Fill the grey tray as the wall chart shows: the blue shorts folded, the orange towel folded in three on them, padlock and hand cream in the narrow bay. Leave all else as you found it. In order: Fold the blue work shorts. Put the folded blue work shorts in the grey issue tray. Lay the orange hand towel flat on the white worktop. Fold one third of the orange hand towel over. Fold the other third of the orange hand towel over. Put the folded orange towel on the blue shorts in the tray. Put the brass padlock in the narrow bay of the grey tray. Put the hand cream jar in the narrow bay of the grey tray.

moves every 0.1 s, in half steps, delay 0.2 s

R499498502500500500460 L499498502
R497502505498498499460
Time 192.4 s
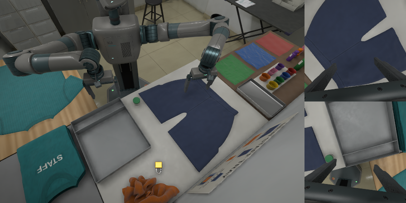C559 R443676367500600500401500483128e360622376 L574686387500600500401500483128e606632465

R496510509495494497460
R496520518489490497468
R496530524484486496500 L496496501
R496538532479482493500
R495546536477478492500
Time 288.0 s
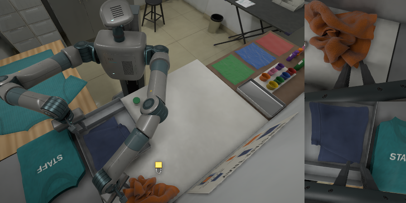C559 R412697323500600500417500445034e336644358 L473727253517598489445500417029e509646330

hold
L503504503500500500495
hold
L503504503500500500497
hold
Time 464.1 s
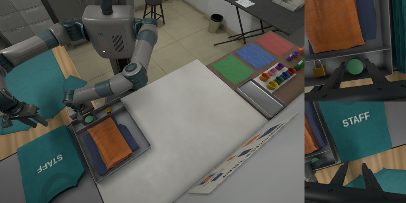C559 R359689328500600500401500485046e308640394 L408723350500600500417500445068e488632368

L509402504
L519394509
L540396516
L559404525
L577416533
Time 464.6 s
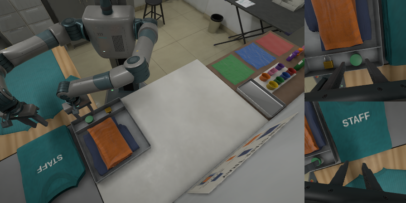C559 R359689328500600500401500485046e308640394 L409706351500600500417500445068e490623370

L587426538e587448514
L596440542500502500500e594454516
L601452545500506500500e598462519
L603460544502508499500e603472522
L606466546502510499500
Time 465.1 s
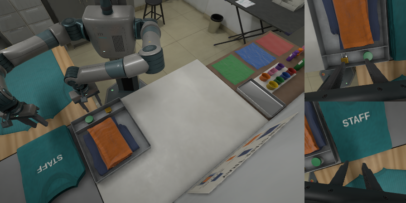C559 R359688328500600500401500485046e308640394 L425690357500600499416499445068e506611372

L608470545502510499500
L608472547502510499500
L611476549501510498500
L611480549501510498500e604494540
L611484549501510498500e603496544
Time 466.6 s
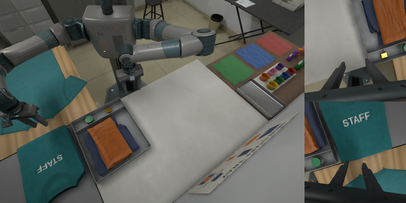C559 R359688328500600500401500485046e308640394 L478680379500600500409500459068e562606394

hold
hold
hold
hold
hold
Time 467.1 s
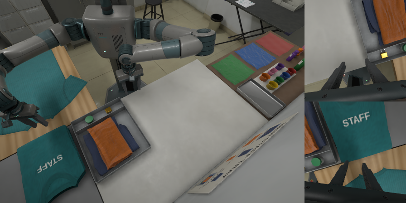C559 R359688328500600500401500485046e308640394 L478680379500600500409500459068e562606394

hold
hold
hold
hold
hold
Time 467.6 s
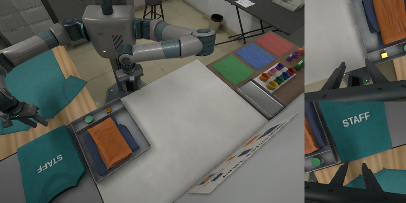C559 R359688328500600500401500485046e308640394 L478680379500600500409500459068e562606394

done
